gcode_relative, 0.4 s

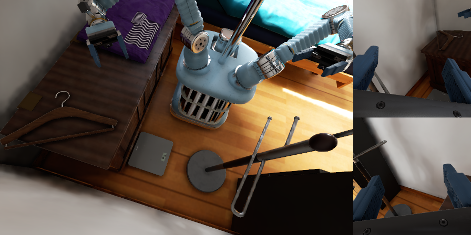R 437 -441 263, 75 65 -11, 64 -76 -15, 87. L 292 185 385, 65 -76 -7, -71 -57 -41, 94. Camera 776 -179 733, -40 3 -91, -29 94 15

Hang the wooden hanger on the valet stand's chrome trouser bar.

T1 G91 G1 X44.4 Y-52.1 Z-36.5 A0.5 B4.1 C-15.4 S82.0
